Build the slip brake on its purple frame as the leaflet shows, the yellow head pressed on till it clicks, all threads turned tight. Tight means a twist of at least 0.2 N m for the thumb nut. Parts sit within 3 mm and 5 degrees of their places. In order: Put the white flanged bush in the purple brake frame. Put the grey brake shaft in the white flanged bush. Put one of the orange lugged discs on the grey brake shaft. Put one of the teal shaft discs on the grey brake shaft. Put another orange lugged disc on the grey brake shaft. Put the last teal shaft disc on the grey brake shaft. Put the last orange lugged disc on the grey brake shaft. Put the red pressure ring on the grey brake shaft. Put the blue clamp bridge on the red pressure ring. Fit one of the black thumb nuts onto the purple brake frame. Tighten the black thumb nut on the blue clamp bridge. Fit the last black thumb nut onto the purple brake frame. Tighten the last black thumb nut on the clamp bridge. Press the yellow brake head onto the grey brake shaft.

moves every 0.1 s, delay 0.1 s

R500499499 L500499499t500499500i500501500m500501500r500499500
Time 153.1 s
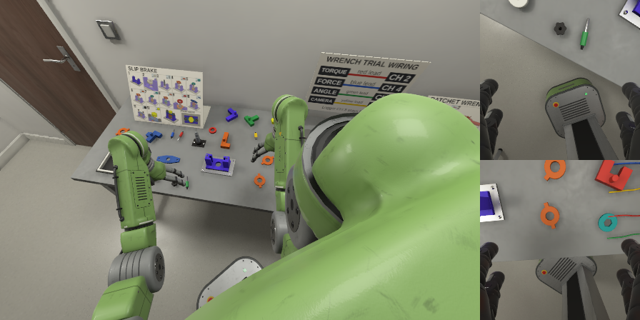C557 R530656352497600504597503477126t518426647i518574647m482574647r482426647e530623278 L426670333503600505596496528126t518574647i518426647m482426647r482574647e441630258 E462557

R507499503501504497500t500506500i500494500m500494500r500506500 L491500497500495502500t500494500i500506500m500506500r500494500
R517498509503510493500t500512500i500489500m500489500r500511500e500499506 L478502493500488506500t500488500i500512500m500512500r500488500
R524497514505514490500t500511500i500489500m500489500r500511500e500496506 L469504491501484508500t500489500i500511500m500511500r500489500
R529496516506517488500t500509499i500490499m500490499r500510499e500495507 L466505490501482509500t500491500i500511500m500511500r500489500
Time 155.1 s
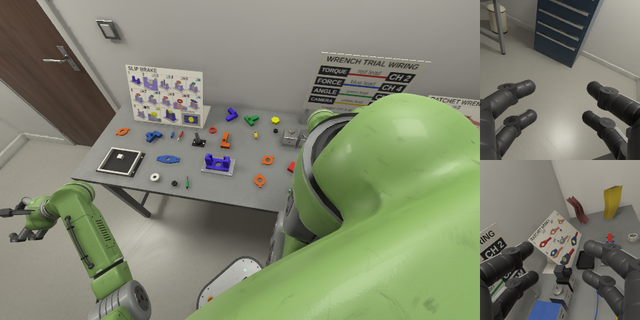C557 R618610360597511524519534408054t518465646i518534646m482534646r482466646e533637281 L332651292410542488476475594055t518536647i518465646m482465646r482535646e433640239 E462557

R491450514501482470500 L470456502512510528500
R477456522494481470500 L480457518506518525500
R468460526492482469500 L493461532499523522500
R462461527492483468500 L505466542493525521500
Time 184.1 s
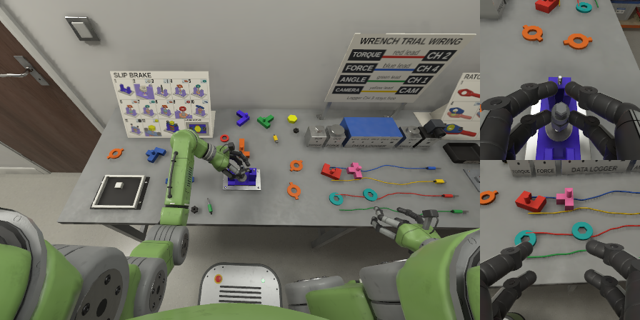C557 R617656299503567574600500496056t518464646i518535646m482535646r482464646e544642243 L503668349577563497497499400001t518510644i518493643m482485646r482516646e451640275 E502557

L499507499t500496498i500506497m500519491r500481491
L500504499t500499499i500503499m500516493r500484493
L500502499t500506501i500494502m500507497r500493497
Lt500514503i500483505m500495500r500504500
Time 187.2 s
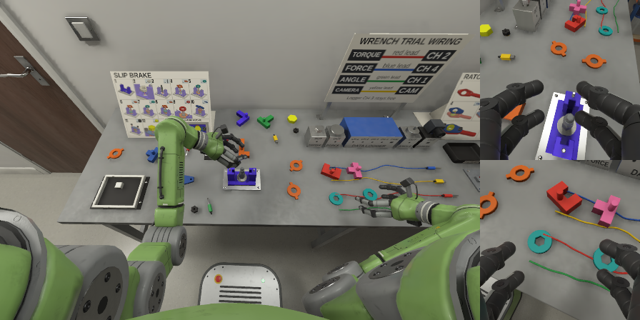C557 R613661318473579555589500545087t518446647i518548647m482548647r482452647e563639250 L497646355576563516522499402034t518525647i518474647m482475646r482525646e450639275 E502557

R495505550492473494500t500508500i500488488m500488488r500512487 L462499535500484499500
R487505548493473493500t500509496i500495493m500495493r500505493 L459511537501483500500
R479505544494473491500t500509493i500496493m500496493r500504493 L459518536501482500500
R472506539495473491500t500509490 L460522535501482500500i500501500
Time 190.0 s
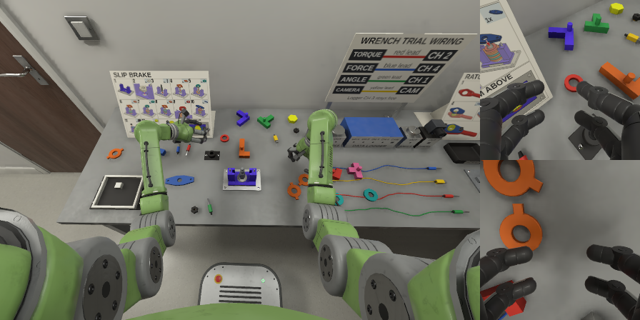C557 R565679360500600500434500575051t518467633i518534633m482534633r482467633e554634286 L458661393553562558574500433033t518525647i518475646m482475646r482525646e442637282 E502557

R507500475500501501500
R505507485
R502506493499501500500
hold
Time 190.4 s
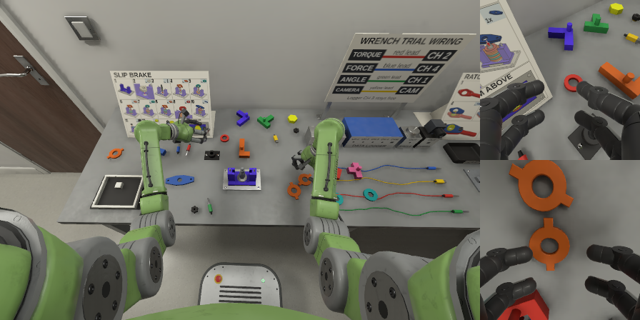C557 R568679352499600501435499576051t518467633i518534633m482534633r482467633e555637279 L458661393553562558574500433033t518525647i518475646m482475646r482525646e441637283 E502557

hold
hold
R501505494
R503511490
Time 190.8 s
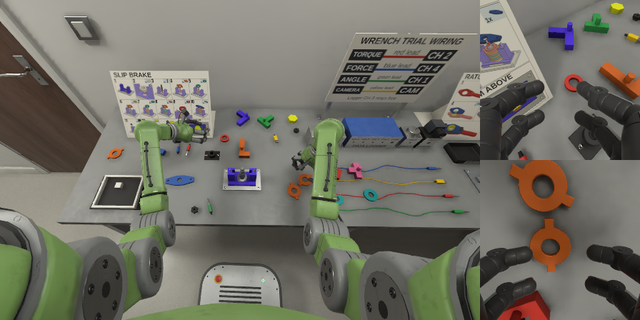C557 R568680351500600500436500577051t518467633i518534633m482534633r482467633e555638278 L458661393553562558574500433033t518525647i518475646m482475646r482525646e442637282 E502557

R503517490
R502521494
R501518497
R500513499
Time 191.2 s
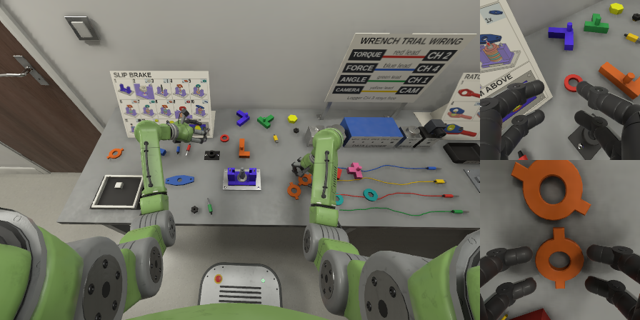C557 R569688348500600500436500577051t518467633i518534633m482534633r482467633e554640274 L458661393553562558574500433033t518525647i518475646m482475646r482525646e441637282 E502557

R500509499
R500507499
hold
R500504498500501500500
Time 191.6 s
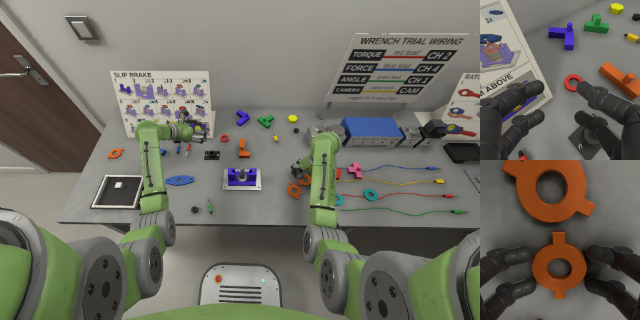C557 R569691349500600500436500577051t518467633i518533632m482533632r482467632e555641274 L458661393553562558574500433033t518525647i518475646m482475646r482525646e442637283 E502557

Rt500505498i500495498m500495498r500505498
hold
hold
Rt500497501i500495500m500495500r500505500
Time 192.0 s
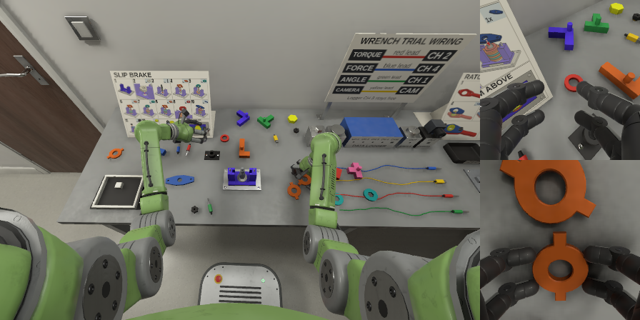C557 R569691349500600500436500577043t518471631i518530630m482530630r482470630e554641273 L458661393553562558574500433033t518525647i518475646m482475646r482525646e442637283 E502557

Rt500505500i500498500m500498500r500502500
Rt500508499i500495499m500495499r500505499
Rt500508498m500495498r500505498
Ri500495498
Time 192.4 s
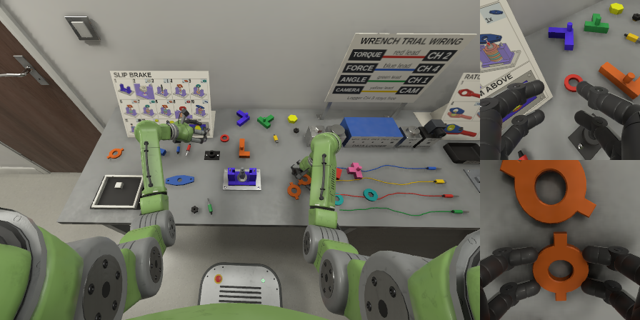C557 R569691348500600500436500577041t518473631i518529631m482529631r482472630e554641273 L458661393553562558574500433033t518525647i518475646m482475646r482525646e442637283 E502557

hold
hold
R500497499
R500494499
R500490499
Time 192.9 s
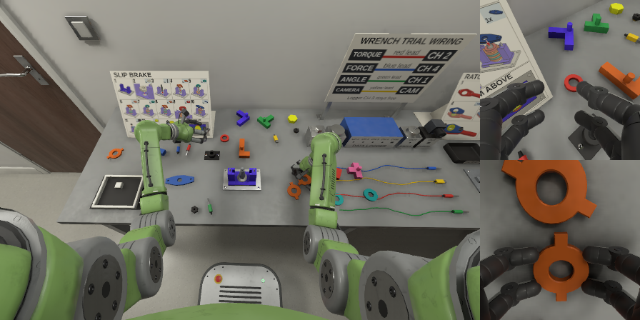C557 R569691348500600500436500577040t518473631i518529630m482529630r482472630e554641273 L458661393553562558574500433033t518525647i518475646m482475646r482525646e441637282 E502557

R499487499
R494481499500503500500
R487476500500506500500
R474473504500510500500
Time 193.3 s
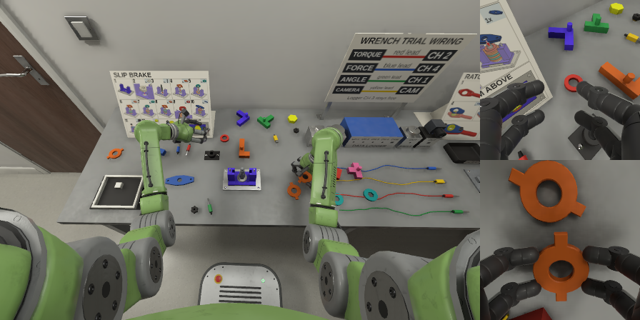C557 R567684348500600500439500579040t518473631i518529630m482529630r482472630e554640274 L458661393553562558574500433033t518525647i518475646m482475646r482525646e441637282 E502557

R462473509500513500500
R455476518499514500500
R451480525499514501500
R449482524500514501500
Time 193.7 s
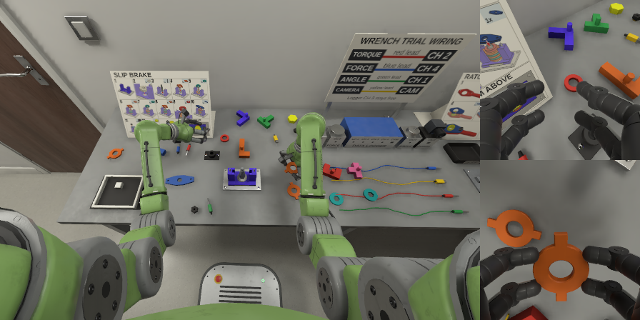C557 R550674354501600500455500589040t518473631i518529630m482529630r482472630e550636279 L458661393553562558574500433033t518525647i518475646m482475646r482525646e442637283 E502557

R446483519500514501500
R444484510501514500500e478487516
R443484502501514500500e477490510
R444486492500514501500e478488503 Le500500501
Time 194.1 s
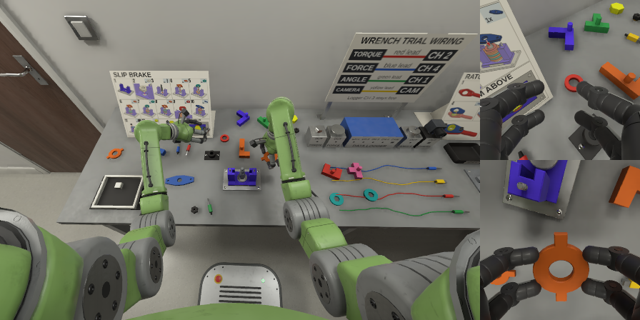C557 R527667361501600500474500597040t518473631i518529630m482529630r482472630e541628288 L458661393553562558574500433033t518525647i518475646m482475646r482525646e442637282 E502557

R446487485500515501500e480485495 Le500501502
R455491477500514501500e484488488 Le500502502
R466495474500511501500e490492483 Le500501503
R480500476500508501500
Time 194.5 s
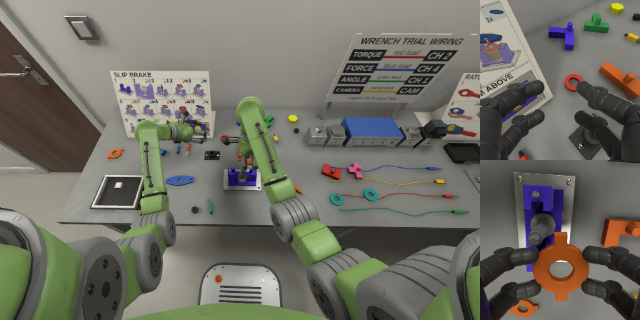C557 R505663354501600500495500600040t518473631i518529630m482529630r482472630e533623286 L458661393553562558574500433033t518525647i518475646m482475646r482525646e442638282 E502557

R491504482500505501500
R498504490500503501500
hold
hold
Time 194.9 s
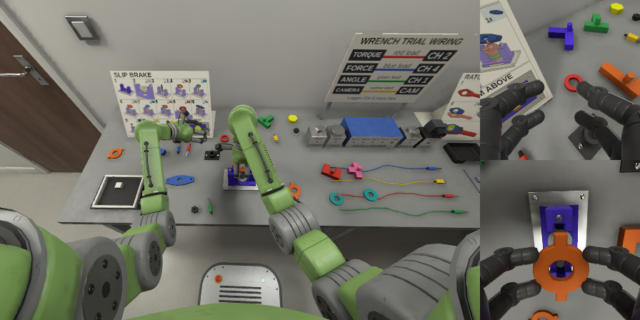C557 R501664349500600501502499600040t518473631i518529630m482529630r482472630e531623281 L458661393553562558574500433033t518525647i518475646m482475646r482525646e442638283 E502557

hold
hold
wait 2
R502500498
hold
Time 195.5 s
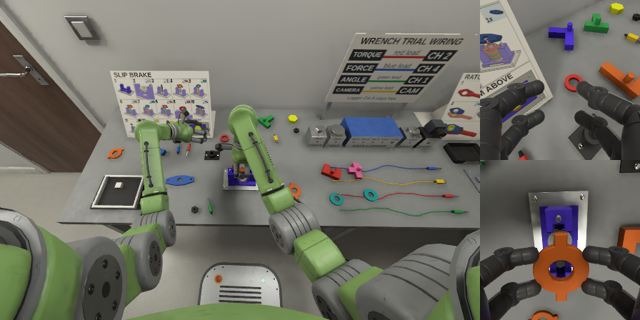C557 R501664348500600500502500600040t518473631i518529630m482529630r482472630e532623281 L458661393553562558574500433033t518525647i518475646m482475646r482525646e442638283 E502557

hold
R501499499
hold
R501501499500499499500r500503500
R501505499501498498500
R501509499502498499500
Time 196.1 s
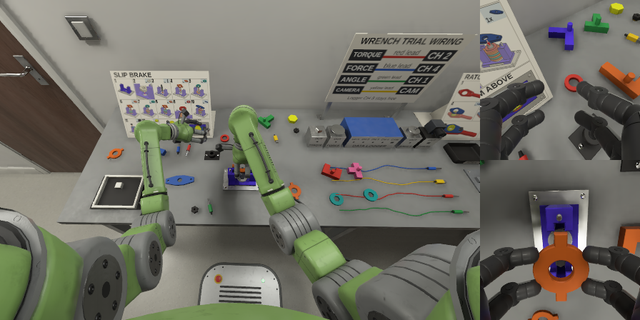C557 R501664348500600500502500600040t518473631i518529630m482529630r482472630e532624281 L458661393553562558574500433033t518525647i518475646m482475646r482525646e442638283 E502557

R500512499
R500515498
R501516499
R501515499
